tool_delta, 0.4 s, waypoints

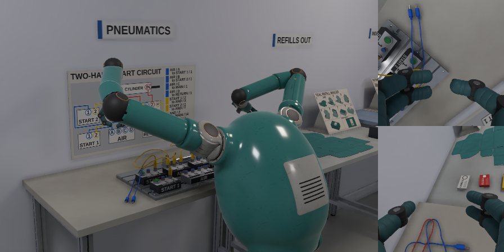R 301 415 2060, 27 46 85, 82 35 -45, 70, tips 0 -44 144, 12 43 145, -12 43 145. L -284 388 1557, 1 100 0, -98 1 19, 21, tips 0 20 130, 12 -18 130, -12 -18 131. Base. Camera 1489, 0 24 97, 100 -2 0

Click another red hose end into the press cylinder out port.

R460470504499474518467t500514486i500480486m500480486 L500500500500500500499t500500500i500500500m500500500 B500500500
